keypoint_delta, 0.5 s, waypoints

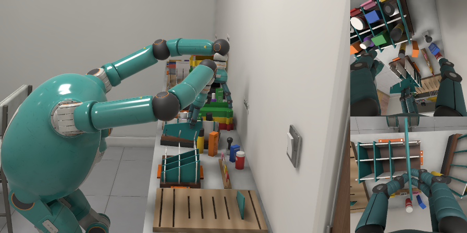R 77 587 1597, -21 97 10, 3 -9 100, 0, tips 0 -6 144, 12 9 146, -12 9 146. L 180 552 1782, -9 98 -15, 86 -1 -51, 126, tips 0 75 145, 12 -74 147, -12 -74 146. Base. Camera 754, 1 33 94, 100 -2 0

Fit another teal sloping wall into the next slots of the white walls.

R500507500501501499501501499t500520488i500483492m500482491 L500500500t500500500i500500500m500500500 B500500500
